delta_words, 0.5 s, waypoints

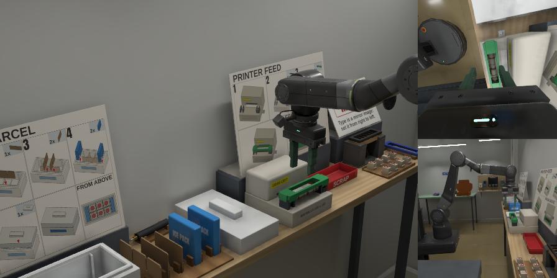R 247 616 1420, 0 100 -1, -62 1 79, 52. Camera 780, 0 35 94, 100 1 0

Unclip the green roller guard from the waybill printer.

R right 13 down 13 away 31 ccw 5
